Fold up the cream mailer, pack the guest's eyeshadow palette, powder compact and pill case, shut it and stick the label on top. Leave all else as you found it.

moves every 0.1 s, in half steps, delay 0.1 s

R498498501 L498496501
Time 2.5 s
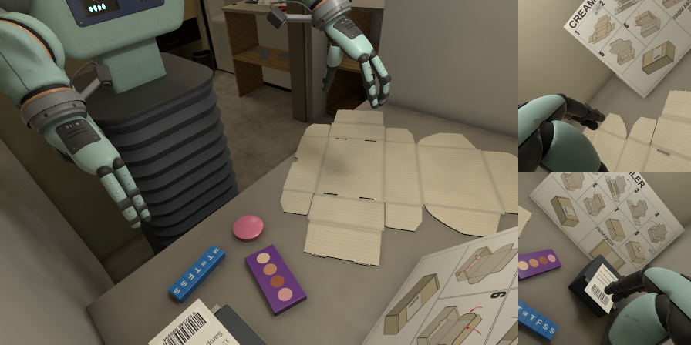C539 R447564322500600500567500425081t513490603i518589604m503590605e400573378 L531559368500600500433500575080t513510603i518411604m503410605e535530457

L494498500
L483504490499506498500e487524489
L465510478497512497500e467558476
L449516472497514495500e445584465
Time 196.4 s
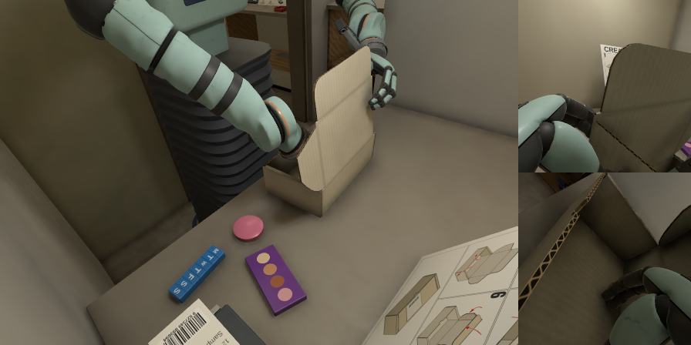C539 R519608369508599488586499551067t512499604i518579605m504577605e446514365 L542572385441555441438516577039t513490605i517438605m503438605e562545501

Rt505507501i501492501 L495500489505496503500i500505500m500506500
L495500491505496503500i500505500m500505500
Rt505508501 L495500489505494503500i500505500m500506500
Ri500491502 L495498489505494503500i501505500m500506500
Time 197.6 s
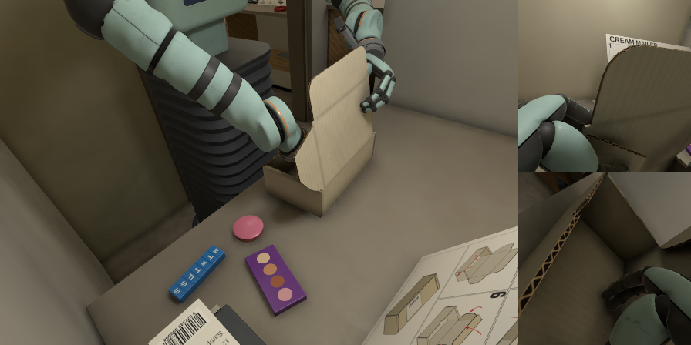C539 R519608369508599488586499551064t512501604i517581605m504574605e446514365 L541573382441557442434508575004t513473602i518457602m504455603e559547497

Rt501506500i500493500m500502500 Lt500488497i499512496m500510497
Rt501505500i500494500 Lt500492498i498510497m500509497
Rt501504500m500502500 Li497509497
Rt501504501i500496501 Lt500489496i496506497m500506497
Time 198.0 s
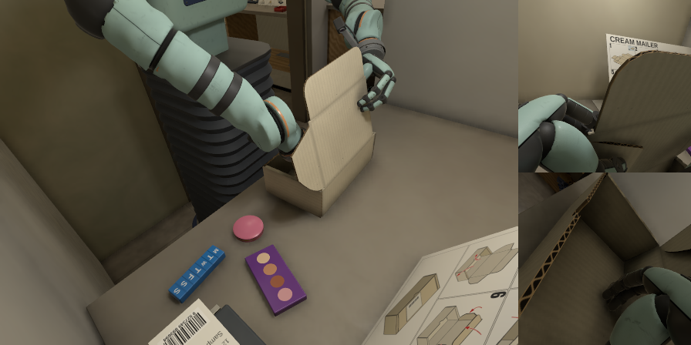C539 R519608369508599488586500551066t512500604i517580604m503575605e446514365 L541573382441557442434508575004t513475603i520460603m504458604e559547498

Rt501503501 L500498500t501486496i497509497m500508497
hold
Rm500501500 Lt501488497i499509497m500508497
Rt501502500 Lt501489497i499507497m500507497
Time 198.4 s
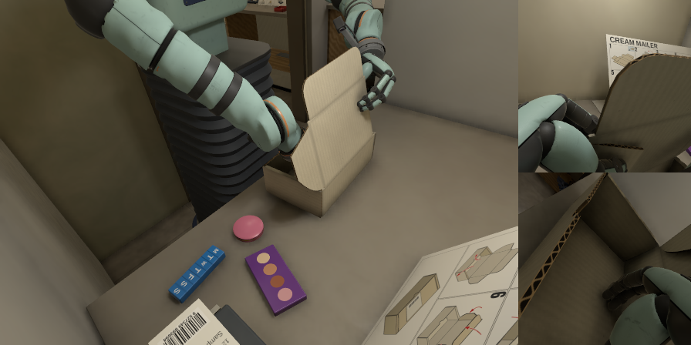C539 R519608369508599488586500551066t511500604i517580605m503577605e446514365 L541572382441557442434508575004t513476604i518460604m503459605e559547498

Lt500491498i499504499m500505498
Ri501497501 Lt500493498i500502499m500504498
Lt500495499i500501499m500503498
Lt500496500i500500499m500503499
L501500502498500499500t500498500i499500500m501501499
L503500503495502497500t500499500m501500500
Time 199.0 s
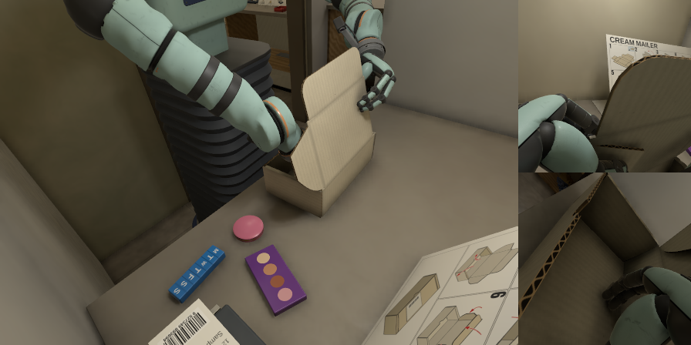C539 R519608369508599488586499551066t512500604i517580605m503577605e445514365 L541572382442557442434508575005t512477604i518459604m503458605e559547498

L503500505495504497500t500501500i500500501m500499500
L504500507495506497500t500502500i500499500m500499500
L504498507495506497500t500502499i500498499m500498499
L504498507495504497500t500503499i500497499m500497499
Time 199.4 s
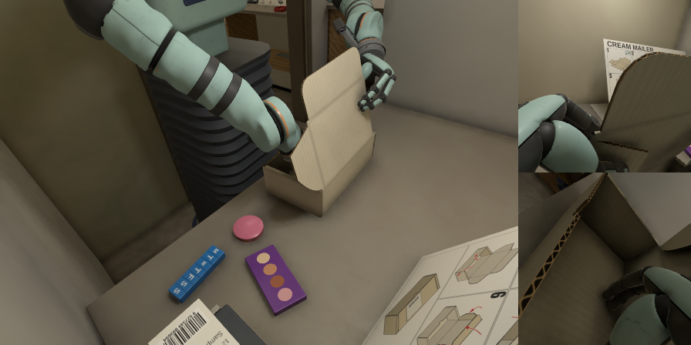C539 R519608369508599488586499551066t512500604i517580605m503577605e445514365 L541573383441556441437513576011t512480605i517457605m503456606e561546500

L503498512496500493500t500508499i500484499m500482501
L503496518496496485500t501513500i500477499m500477499
R496504499 L501496527495490474500t501519500i500471498m500476499
R496484499 L503496534496482468500t501523499i500478500m500482499
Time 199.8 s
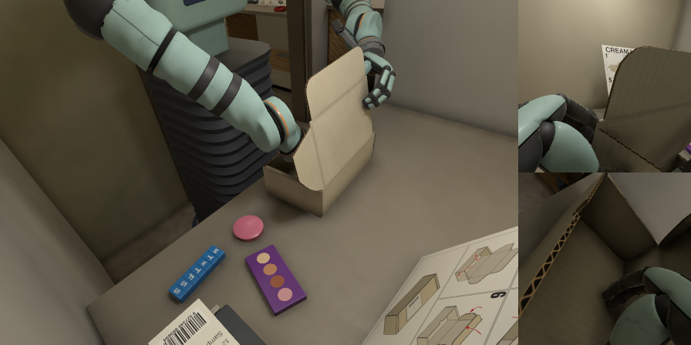C539 R519608369508599488586499551066t512500604i517581605m503577605e445514365 L542572387447559439437522575038t512490604i517440604m503438605e558552505

R491458506 L507494533498470469500t500514500i500487501m500487500
R484436517t501500500i500499500m500501500 L511492532498460478500t500505500
R483448515 L515490541498460486500t500497501
R492476508 L517494555497468490500t500494500m500499500
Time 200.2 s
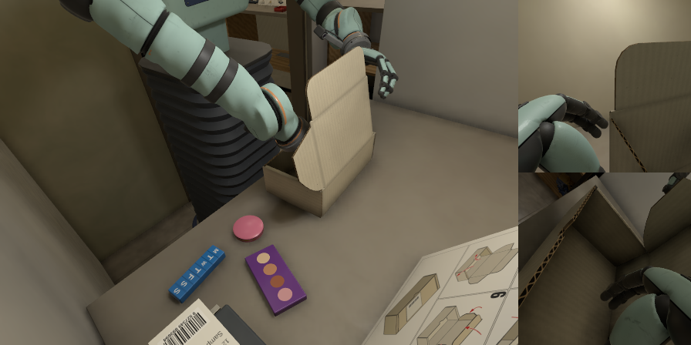C539 R517599370508599488586500551063t513502604i518577605m503577605e443503364 L546572393475566429427535559071t513506604i517422605m503423605e544568512

R499494504 L513498542498480494500t500494500
L507500517t500495500
hold
hold
